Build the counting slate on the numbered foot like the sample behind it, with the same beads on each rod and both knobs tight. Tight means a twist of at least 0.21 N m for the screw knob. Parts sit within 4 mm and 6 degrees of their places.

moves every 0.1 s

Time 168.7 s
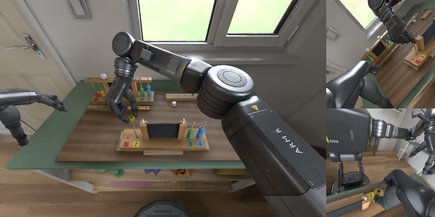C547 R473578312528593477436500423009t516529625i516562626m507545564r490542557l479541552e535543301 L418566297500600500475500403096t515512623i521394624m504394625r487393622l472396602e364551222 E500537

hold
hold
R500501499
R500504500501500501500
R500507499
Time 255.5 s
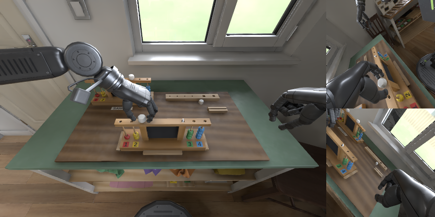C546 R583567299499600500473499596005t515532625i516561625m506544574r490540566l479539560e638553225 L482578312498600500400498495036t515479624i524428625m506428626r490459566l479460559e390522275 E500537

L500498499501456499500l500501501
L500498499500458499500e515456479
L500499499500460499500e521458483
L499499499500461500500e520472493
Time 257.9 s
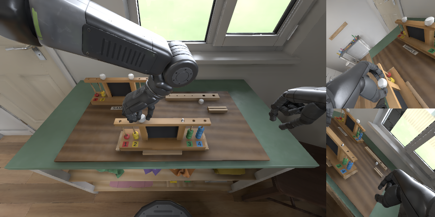C547 R582566299499600500473499596005t515532625i516561625m506544574r490540566l479539560e638552225 L482577312500600500600500496026t516474624i524433626m506433626r490459566l478461560e443497283 E500537

L499499499500502500500t499496500i500506500m500505500
L499499499500506500500i500506500m500506500
L499499499500524499500t500498499i499502499m500502499
L499499499500544499500t501492498i499504499m500505498r500500498l500499499
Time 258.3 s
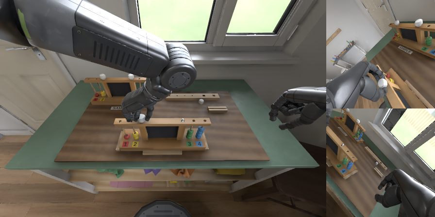C547 R582566299499600500473499596005t515532625i516561625m506544574r490540566l479539560e638552225 L482577312500600500597500475023t515473624i524436626m506436626r490459566l478461560e441497282 E500537

L499500499500556499500t501485495i498507497m500507496r500500497l501500497e468495491
L499499499500559500500t501483495i499509497m500508496l501499497
L500499499500560500500i499509497m500509496r500500497
L499499499500559500500t500484496m500508497r500500497l501499497e446511491
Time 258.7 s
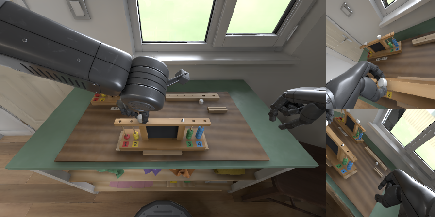C546 R582566299499600500473499596005t515532625i516561625m506544574r490540566l479539560e638553225 L482578312500600499549499413020t516472624i524437625m506437625r490459563l479460556e425497279 E500537

L499499499500558500500
L499499499500558500500r500500497
L499499499500556500500r500500497l500500498e443531488
L499499499500555500500
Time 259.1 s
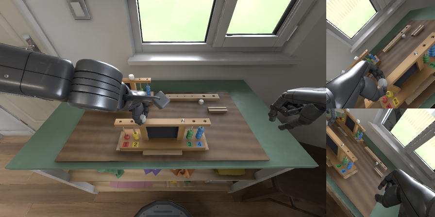C546 R583567299499600500473499596005t515532625i516561625m506544574r490540566l479539560e638553225 L482578312499600500473500404020t516472624i524437625m506436625r490460559l479460553e403506275 E500537

L499499499500552499500r500499497l500500498
L499499499499548499500
L499499499499545499500
L499499499500544500500r500499499l500499499e486538508
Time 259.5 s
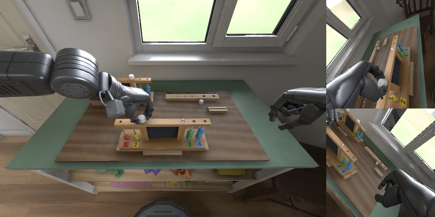C546 R583567299499600500473499596005t515532625i516561625m506544574r490540566l479539560e638553225 L482578312500600499421499439020t515472624i524437625m506436625r490459557l479460552e389519273 E500537

L499499500500545500500e489550516
L499500500500548500500
L499500500500551500500r499499499l500499499
L499499499500554500500
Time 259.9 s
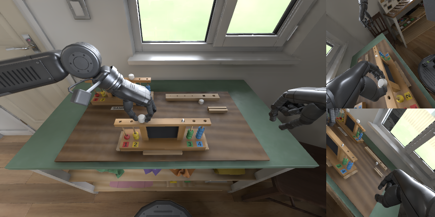C546 R583566299500600500473499596005t515532625i516561625m506544574r490540566l479539560e638553225 L482577312499600500400499491020t516472624i524437625m506436625r490458556l478459551e389535280 E500537

L499499500500557500500e528517529
L499499500500554500500t500486496i498508498
L499499500500541499500t500488497i498507498m500507498
L499499499500528500500t500487496i498508498
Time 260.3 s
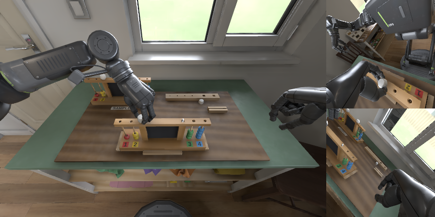C547 R583566299499600500473499596005t515532625i516561625m506544574r490540566l479539560e638553225 L482577312500600500420501560021t516472624i524437625m506436626r490457556l478458551e399541290 E500537

L499499499500521500500t500485496m499508497
L499499499501519501500e516497509
L499499500501519501500t500489497i499507498m500506497
L499499500501525501500m500506498
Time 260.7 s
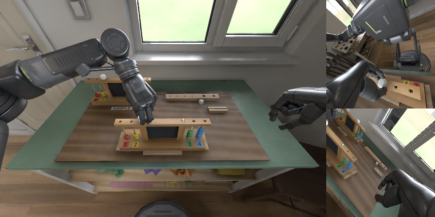C546 R583566299500600500473499596005t515532625i516561625m506544574r490540566l479539560e638553225 L482578312500600500439500579021t516472624i524436626m506436625r490457556l478458551e405541294 E500537

L499500500500539500500t500488497
L499499500500552500500t499489497e542498518
L500499500500558500500t500487496m500507497e544480513
L500499499500551501500t500486496i499509497m500508497e537470506
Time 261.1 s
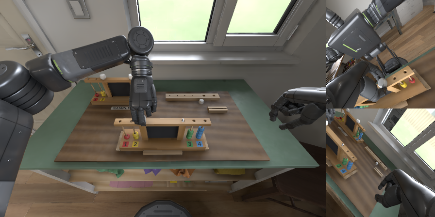C547 R583566299500600500473500596005t515532625i516561625m506544574r490540566l479539560e638553225 L482577312500600500503500600021t516471624i524436626m506436625r490457556l478458551e419539299 E500537

L500499499500529501500t500484495i498510497m500509496
L499499499500511500500
Lt499484495m500508497e502497500
hold
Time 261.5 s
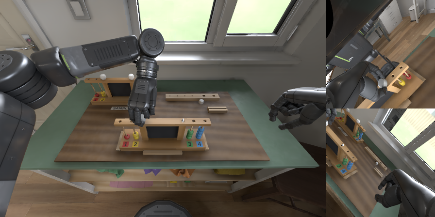C547 R582566299500600500473500596005t515532625i516561625m506544574r490540566l479539560e638552225 L482577312500600500520500598020t516472624i524437626m506437625r490457556l478458551e425535300 E500537

Lt499489497i499507498m500506498
Lt499491498i499506498m500505498
L499499499501499500500t500496499i500502499m500502499
L499499499501498500500t500500499i499500500m500499500e500492498
Lt500501500i500499500e500489497
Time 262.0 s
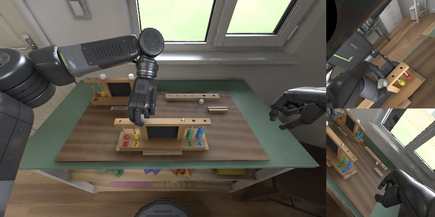C547 R583566299499600500473499596005t515532625i516561625m506544574r490540566l479539560e638553225 L482577312500600500519500598022t515472624i524436625m506436625r490457556l478458551e424533300 E500537

L499499499500498500500t500501500i500498500m500499500
L499499499500498500500t500502500i500498500m500498500
L499499499500496500500t500504500i500495500m500495500
L499499499500480500500t500506500i500494500m500493500r500502503l500501501e488495495
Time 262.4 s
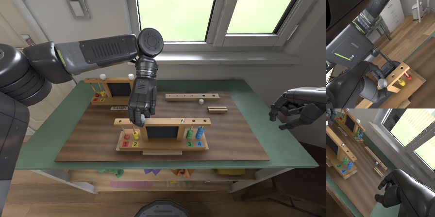C547 R582566299499600500473500596005t515532625i516561625m506544574r490540566l479539560e638553225 L482577312500600500517500599026t515474624i524434626m506434626r490457556l478458551e424531299 E500537

L499499499500460500500t500503501r500502506l501502505
L498499499501445500500r500501505l501503505
L498499499501441500500r500500503l501502506
L498499499500441499500r500500502
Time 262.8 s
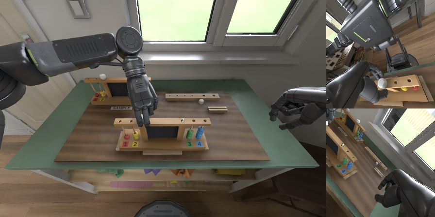C547 R582566299499600500473499596005t515532625i516561625m506544574r490540566l479539560e638552225 L482577312499600501453499588036t515478625i524428626m506428626r490459561l479461556e411531294 E500537

L499499499500441499500r500500502l500499503e454494472
L499499499500441499500r500500502l500500502
L500498498501440500500r500500502e465480465
L499499498501442499500r500500502
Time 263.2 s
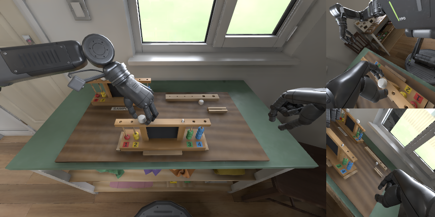C546 R583567299499600500473499596005t515532625i516561625m506544574r490540566l479539560e638553225 L482578312498600499404499528036t515478625i524428626m506428626r490459564l478461559e395527282 E500537

L499498499501446499500e483468466
L499498499501451499500r500500502
L500499499501456499500e506456473
L500499499500458499500
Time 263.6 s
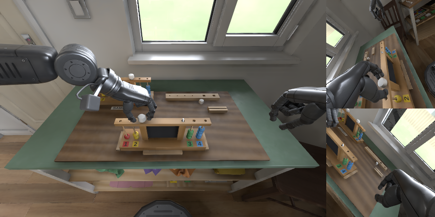C547 R583566299499600500473499596005t515532625i516561625m506544574r490540566l479539560e638553225 L482577312499600500408499460036t515478625i524428626m506428626r490459566l478461559e392513270 E500537

L499499499500461500500
L499499499500462500500e526462485
L500499499500463500500e520478495
L499499500500462500500e515493508
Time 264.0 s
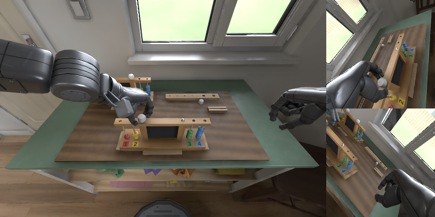C546 R583566299499600500473499596005t515532625i516561625m506544574r490540566l479539560e638553225 L482578312499600499435499424036t515478625i524428626m506428626r490459566l478461559e400498264 E500537

L499499500500456500500e518501519
L499499500501449500500e526503527
L500499500501444499500
L501499501501442499500
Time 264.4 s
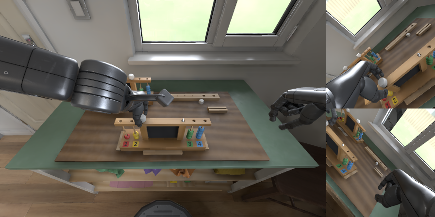C546 R583566299500600500473500596005t515532625i516561625m506544574r490540566l479539560e638553225 L482578312500600499491499400036t515478625i524428626m506428626r490459566l478461559e410498273 E500537

L501499500500440500500
L500499499500440500500e557492515
L499499499500440500500e546507521
L498500499499440500500
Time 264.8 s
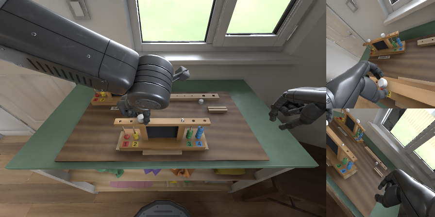C546 R582566299499600500473499596005t515532625i516561625m506544574r490540566l479539560e638553225 L482577312501600501573500431036t515478625i524428626m506428626r490459566l478461559e431495279 E500537

L498501499499441500500
L499499499500445500500
L500499499500463500500
L500499499500484500500
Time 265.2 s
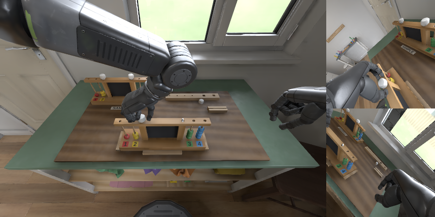C547 R582566299500600500473499596005t515532625i516561625m506544574r490540566l479539560e638552225 L482577312500600500600500495036t515478625i524428626m506428626r490459566l478461559e441498283 E500537

hold
hold
hold
L499500500500501500500t500493500i500506500m500506500
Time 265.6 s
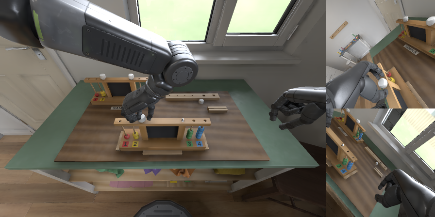C547 R582566299500600500473499596005t515532625i516561625m506544574r490540566l479539560e638552225 L482577312500600500600500498036t515478625i524428626m506428626r490459566l478461559e442498284 E500537

L499500500500502500500
L499500500500502500500t500493500i500506500m500506500
L499499499500502500500t500494500i500506500m500506500
L499499499500502500500t500499500i500506500m500506500
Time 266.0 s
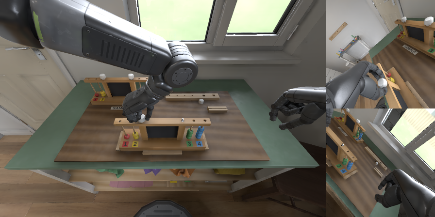C547 R582566299499600500473499596005t515532625i516561625m506544574r490540566l479539560e638552225 L482577312500600500600500495022t515472625i524435626m506435626r490459566l478461559e442498284 E500537

L499499499500506500500t500497499i500502500m500501500
L499499499500524499500t500490497i499503499m500503498r500500499
L499499499500544499500t501482495i498506498m500505497r500500497l501499498e478493492
L498499499500557500500t501480494i498509497m500508496
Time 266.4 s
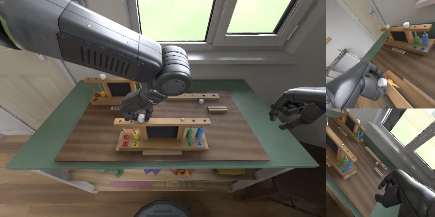C547 R582566299499600500473499596005t515532625i516561625m506544574r490540566l479539560e638552225 L482577312501600500594499466021t516471625i524436626m506435625r490459565l478461559e437497282 E500537

L498499499500559500500r500500497l501499497
L498499499500559500500i499509497m500509497r500500497e452505491
L499499500500558500500t500481494m500508497l501500498
L499499500500558500500r500500497l500500498e442518489
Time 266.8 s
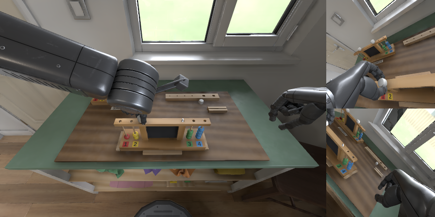C546 R582566299499600500473499596005t515532625i516561625m506544574r490540566l479539560e638552225 L482578312500600499541499409020t516471625i524436626m506436625r490459562l479460556e419499279 E500537

L499499499500559500500
L499499499500557500500r500499497l500500498e444530487
L499499500500555500500
L499499500500551499500r500499497l500499498
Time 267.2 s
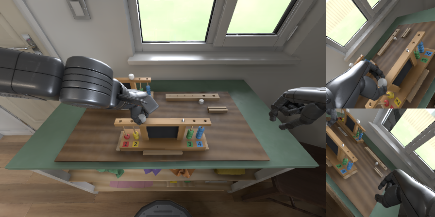C546 R583566299499600500473499596005t515532625i516561625m506544574r490540566l479539560e638553225 L482578312499600499456499410020t516470625i524436625m506436625r490459559l479460553e398510274 E500537

L499499500500547499500e470530493
L499499500500545499500
L500499500500545500500r500499498l500499499e484540508
L500499500500545500500e491552518
